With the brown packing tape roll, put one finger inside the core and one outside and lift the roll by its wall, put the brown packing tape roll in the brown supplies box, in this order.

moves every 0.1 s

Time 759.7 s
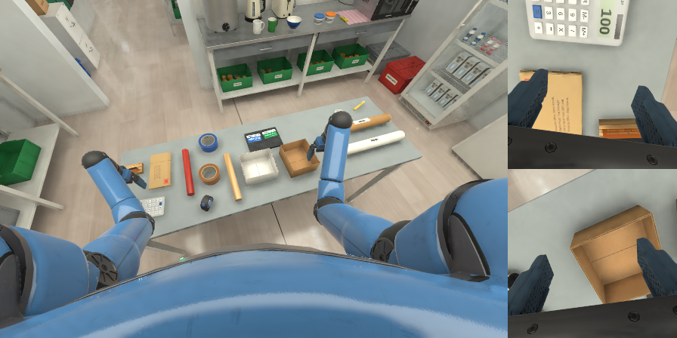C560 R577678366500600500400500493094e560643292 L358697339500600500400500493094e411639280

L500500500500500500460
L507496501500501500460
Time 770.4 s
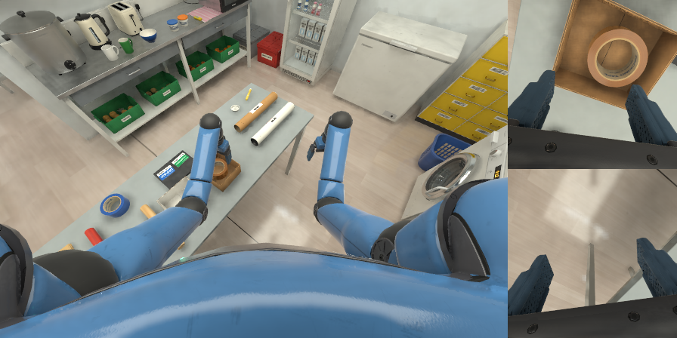C560 R577678366500600500400500493094e560643292 L461682369500600500410500544087e450639292

hold
hold
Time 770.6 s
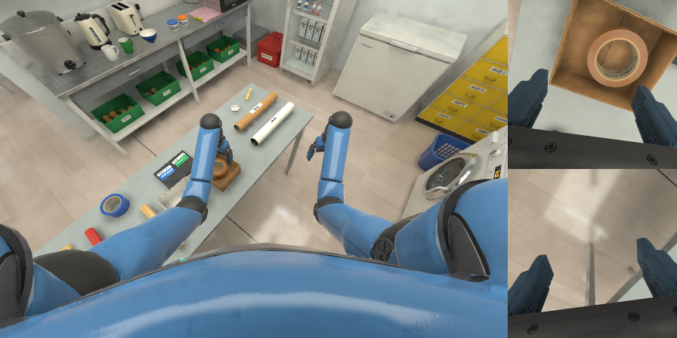C560 R577678366500600500400500493094e560643292 L461682369500600500410500544094e450639292

hold
hold
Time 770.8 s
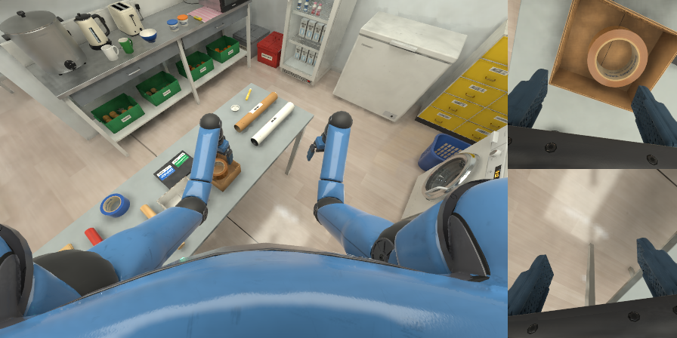C560 R577678366500600500400500493094e560643292 L461682370500600500410500544094e450639292

hold
hold
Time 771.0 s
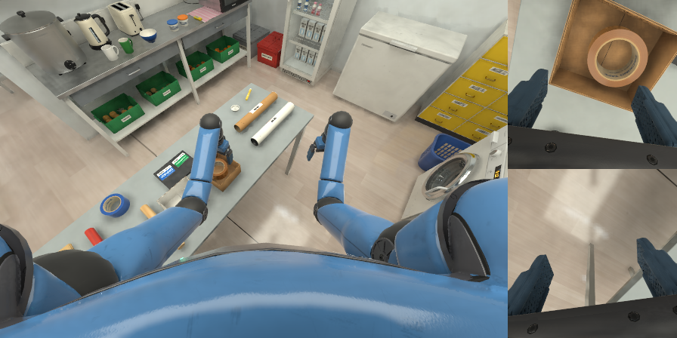C560 R577678366500600500400500493094e560643292 L461682370500600500410500544094e450639292

hold
hold
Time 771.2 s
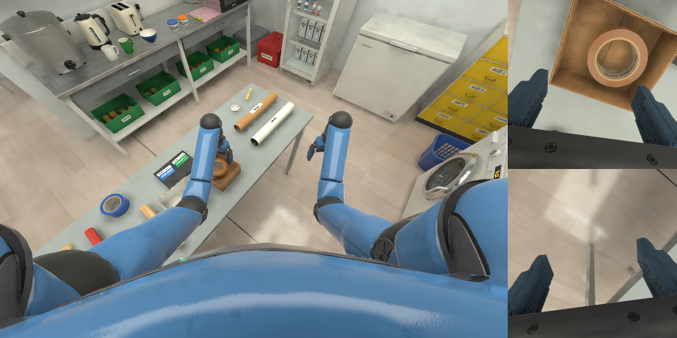C560 R577678366500600500400500493094e560643292 L461682370500600500410500544094e450639292

done
